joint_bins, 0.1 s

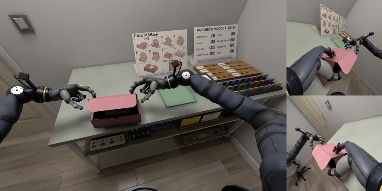R joints 54 51 -56 101 121 -46 21, 503 -67 963, -44 81 -40, 89 46 -3, 65, tips 15 7 124, 24 87 125, 7 88 126, -10 40 66, -21 39 59. L joints 42 47 -32 90 119 -71 14, 513 153 962, -50 -77 -40, -85 53 4, 65, tips 15 -7 124, 24 -87 126, 7 -88 126, -10 -40 66, -21 -39 59. Torso joints 615. Base. Head -12 45. Camera 130 -16 1329, 70 -14 -70, -20 -98 0

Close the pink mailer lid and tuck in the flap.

131 129 125 129 128 127 143 188 128 128 128 128 129 128 128 129 128 128 128 128 128 128 128 130 129 126 128 129 127 142 190 128 128 128 128 128 128 128 127 128 128 128 128 128 128 128 128 128 128 128 128 128
